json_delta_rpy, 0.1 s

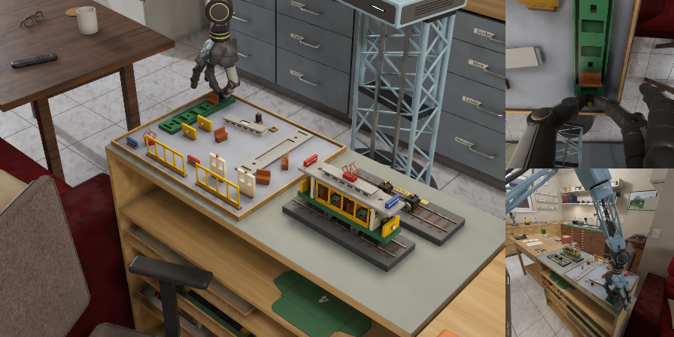R 630 -39 910, 0 -4 -100, 21 -98 3, 11, tips 0 -18 176, 30 95 176, 0 16 178, -30 95 176. Camera 1609 1631 1957, -45 -69 -57, -83 56 -2

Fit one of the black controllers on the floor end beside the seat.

{"arm": {"position": {"x": 0.0, "y": 0.1, "z": 2.6}, "grip": 0.15, "thumb": {"thumb_x": 0.0, "thumb_y": -4.9, "thumb_z": 0.0}, "index": {"index_x": 0.0, "index_y": 7.0, "index_z": -3.8}, "middle": {"middle_x": 0.0, "middle_y": 4.1, "middle_z": 0.0}, "ring": {"ring_x": 0.0, "ring_y": 6.6, "ring_z": -3.3}}}
